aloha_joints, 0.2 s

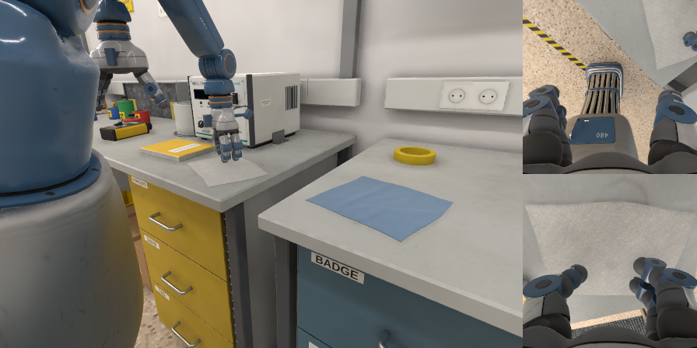R joints -13 65 -45 82 31 42 126, 545 -276 931, 0 0 -100, -93 -37 0, 54, tips 0 -39 116, 15 37 117, -15 37 117. L joints -43 49 -14 94 -8 49 129, 440 -85 1082, 0 0 -100, 0 -100 0, 115, tips 0 72 116, 15 -71 117, -15 -71 117. Torso joints 298. Camera -198 -318 1135, 93 -7 -35, -9 -100 -4
[-0.748, 0.854, -0.241, 1.641, -0.148, 0.859, 2.250, 1.00, 0.000, 0.072, 0.116, 0.015, -0.071, 0.117, -0.015, -0.071, 0.117, -0.230, 1.137, -0.786, 1.430, 0.540, 0.734, 2.203, 0.47, 0.000, -0.039, 0.116, 0.015, 0.037, 0.117, -0.015, 0.037, 0.117, 0.298]

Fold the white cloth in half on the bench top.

[-0.749, 0.854, -0.241, 1.641, -0.148, 0.859, 2.250, 1.00, 0.000, 0.072, 0.116, 0.015, -0.071, 0.117, -0.015, -0.071, 0.117, -0.210, 1.172, -0.765, 1.423, 0.556, 0.698, 2.196, 0.47, 0.000, -0.039, 0.116, 0.015, 0.037, 0.117, -0.015, 0.037, 0.117, 0.298]
